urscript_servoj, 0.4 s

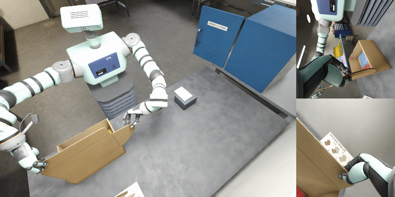R joints 89 86 -57 83 117 -92 48, 550 -409 397, 0 0 -100, 100 0 0, 0, tips 14 33 104, 18 42 106, 5 43 105. L joints 74 13 -20 61 131 -113 -73, 529 -72 276, 28 -61 -74, 86 50 -9, 0, tips 12 -32 103, 17 -41 104, 3 -48 105. Torso joints 294. Base. Camera 884 -138 925, -54 28 -79, 54 84 -7
servoj([1.5528, 1.4936, -0.9965, 1.4468, 2.0352, -1.6120, 0.8318]) # right
rq_move(255) # right
set_thumb([0.014, 0.033, 0.104]) # right
set_index([0.018, 0.042, 0.106]) # right
set_middle([0.005, 0.043, 0.105]) # right
servoj([1.2999, 0.2196, -0.3564, 1.0574, 2.2932, -1.9786, -1.2686]) # left
rq_move(255) # left
set_thumb([0.012, -0.032, 0.103]) # left
set_index([0.017, -0.041, 0.104]) # left
set_middle([0.003, -0.048, 0.105]) # left
set_torso([0.294])
set_base([0.000, 0.000, 0.0000])

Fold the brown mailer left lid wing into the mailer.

servoj([1.5534, 1.4936, -0.9969, 1.4484, 2.0356, -1.6131, 0.8332]) # right
set_thumb([0.018, 0.060, 0.090]) # right
set_index([0.015, 0.022, 0.095]) # right
set_middle([0.004, 0.033, 0.099]) # right
servoj([1.2830, 0.2274, -0.3593, 1.1080, 2.2686, -1.9492, -1.2372]) # left
set_thumb([0.017, -0.057, 0.090]) # left
set_index([0.016, -0.026, 0.096]) # left
set_middle([0.004, -0.037, 0.100]) # left
